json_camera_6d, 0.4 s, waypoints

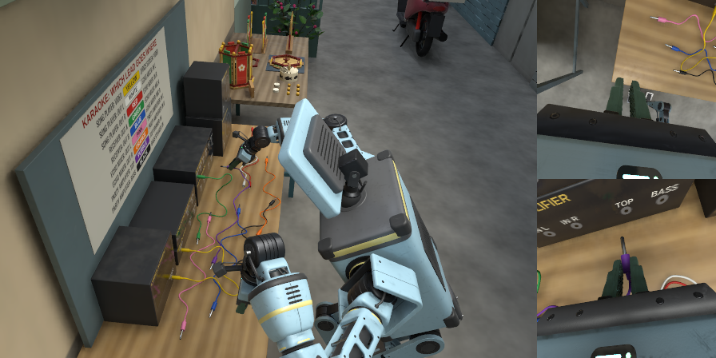R -163 -57 1864, -64 57 52, 12 -59 80, 13. L -66 311 1037, -27 75 60, 9 -60 80, 12. Base. Camera 1934, 4 -80 -60
{"right": {"position": [-0.163, -0.057, 1.864], "rotation": [-0.759, -0.571, -0.314, 0.117, -0.593, 0.796], "gripper": 0.013}, "left": {"position": [-0.066, 0.311, 1.037], "rotation": [-0.957, -0.274, -0.094, 0.093, -0.597, 0.797], "gripper": 0.012}, "base": [0.000, 0.000, 0.000]}

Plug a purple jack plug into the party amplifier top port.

{"right": {"position": [-0.188, -0.044, 1.881], "rotation": [-0.761, -0.553, -0.340, 0.078, -0.598, 0.798], "gripper": 0.000}, "left": {"position": [-0.067, 0.311, 1.037], "rotation": [-0.957, -0.274, -0.094, 0.093, -0.598, 0.796], "gripper": 0.012}, "base": [0.000, 0.000, 0.000]}
